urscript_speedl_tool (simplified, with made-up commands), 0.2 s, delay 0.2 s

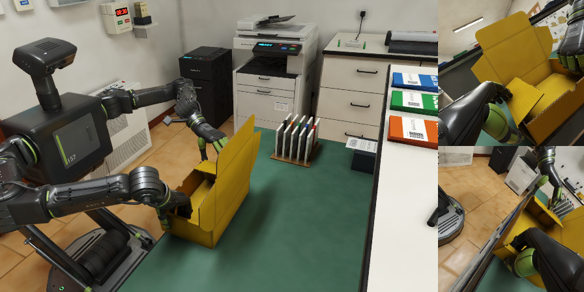R -163 619 617, -4 99 -9, 39 10 92, 4, tips 17 39 123, 22 57 125, 4 57 124, -12 56 121, -27 57 109. L -40 575 838, 17 91 -39, -70 39 60, 74, tips 14 -1 124, 21 -90 125, 4 -91 125, -13 -90 122, -27 -91 108. Base. Camera 1460, -2 52 85, 100 5 0

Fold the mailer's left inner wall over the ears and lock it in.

right: speedl(in_tool([0.000, 0.000, 0.000, 0.00, 0.00, 0.00]), a=5)
right: rq_move(255)
right: set_thumb([0.000, 0.000, 0.000])
right: set_index([0.000, 0.000, 0.000])
right: set_middle([0.000, 0.000, 0.000])
right: set_ring([0.000, 0.000, 0.000])
right: set_little([0.000, 0.000, 0.000])
left: speedl(in_tool([0.000, 0.000, 0.000, 0.00, 0.00, 0.00]), a=5)
left: rq_move(95)
left: set_thumb([-0.005, -0.030, -0.001])
left: set_index([-0.002, 0.010, 0.000])
left: set_middle([0.001, 0.011, -0.001])
left: set_ring([0.000, 0.000, 0.000])
left: set_little([0.000, 0.000, 0.000])
set_base([0.000, 0.000, 0.00])
